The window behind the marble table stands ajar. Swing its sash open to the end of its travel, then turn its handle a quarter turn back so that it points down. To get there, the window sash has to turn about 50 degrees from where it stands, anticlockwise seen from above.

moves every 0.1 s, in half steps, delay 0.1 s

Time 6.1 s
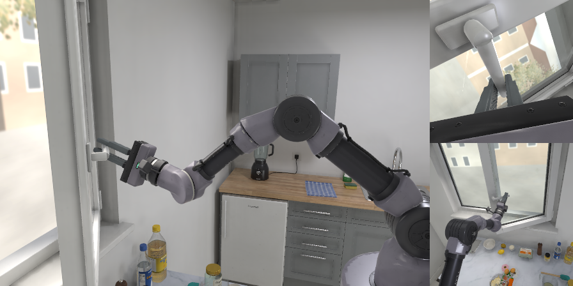C512 R424549461409469526535407514017e548522427

R585500553502478500500
R583500557502478500500
R580500563502478500500
R578500569502478500500
R574498575500478500500
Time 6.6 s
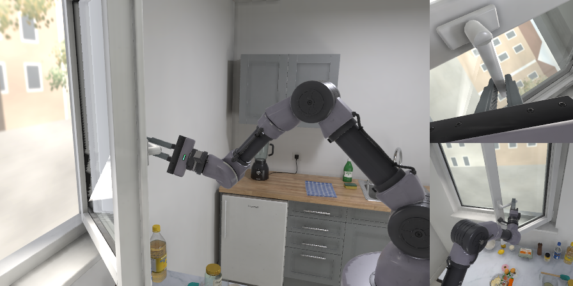C512 R448549475405469501530407522017e562516442

R571498579500478500500
R567498584500478500500
R563498588500476502500
R557498590500478502500
R549498589500480500500
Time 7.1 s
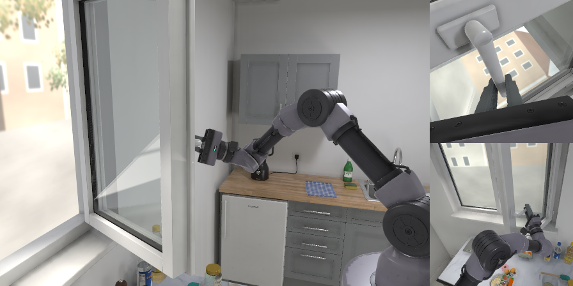C512 R468549496408469476523407530017e570523462

R539498585500484500500
R531498576500486500500
R520498561500490502500
R513498549500494502500
R506498534500496502500
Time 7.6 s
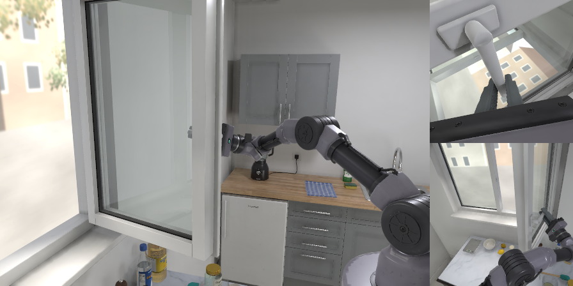C512 R480549516415470457516407533017e574543479

R501498524500498500500
R497498516
hold
hold
R499508514495504492500
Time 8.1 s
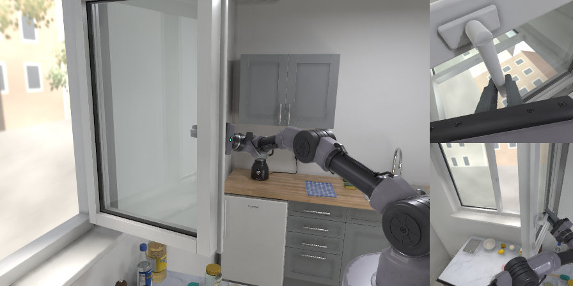C512 R481549519417470454515407533017e574552483

R501518510489506481500
R502532508482504469500
R504544504478500461500
R506550500477498454500
R508550498477498452500
